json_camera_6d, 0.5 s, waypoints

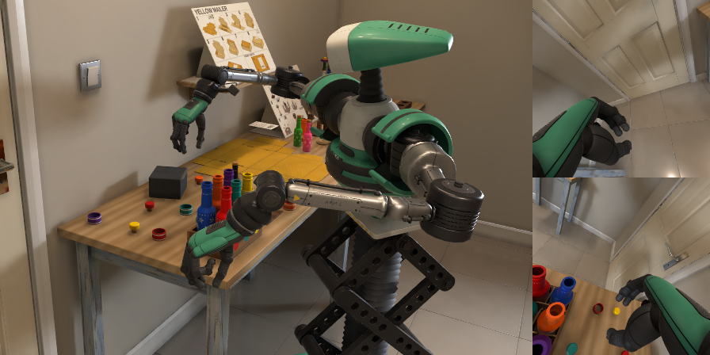R -219 -90 1704, -4 93 36, -68 23 -70, 46, tips 15 16 125, 24 77 126, 6 77 125, -10 40 66, -22 39 59. L -106 190 1093, -6 93 36, 100 7 -3, 13, tips 15 -33 124, 24 -61 125, 6 -61 125, -10 -40 66, -21 -40 59. Base. Camera 822, 5 -93 -36
{"right": {"position": [-0.219, -0.090, 1.704], "rotation": [0.734, 0.273, -0.622, -0.678, 0.235, -0.697], "gripper": 0.046, "thumb": [0.015, 0.016, 0.125], "index": [0.024, 0.077, 0.126], "middle": [0.006, 0.077, 0.125], "ring": [-0.010, 0.040, 0.066], "little": [-0.022, 0.039, 0.059]}, "left": {"position": [-0.106, 0.190, 1.093], "rotation": [0.052, -0.361, 0.931, 0.997, 0.071, -0.029], "gripper": 0.013, "thumb": [0.015, -0.033, 0.124], "index": [0.024, -0.061, 0.125], "middle": [0.006, -0.061, 0.125], "ring": [-0.010, -0.040, 0.066], "little": [-0.021, -0.040, 0.059]}, "base": [0.000, 0.000, 0.000]}

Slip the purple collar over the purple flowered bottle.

{"right": {"position": [-0.237, -0.004, 1.740], "rotation": [0.720, 0.278, -0.635, -0.692, 0.229, -0.685], "gripper": 0.046, "thumb": [0.015, 0.016, 0.125], "index": [0.024, 0.077, 0.126], "middle": [0.006, 0.077, 0.125], "ring": [-0.010, 0.040, 0.066], "little": [-0.021, 0.039, 0.059]}, "left": {"position": [-0.110, 0.275, 1.126], "rotation": [0.053, -0.361, 0.931, 0.997, 0.067, -0.030], "gripper": 0.013, "thumb": [0.015, -0.033, 0.124], "index": [0.024, -0.061, 0.125], "middle": [0.006, -0.061, 0.125], "ring": [-0.010, -0.040, 0.066], "little": [-0.021, -0.040, 0.059]}, "base": [0.000, 0.000, 0.000]}
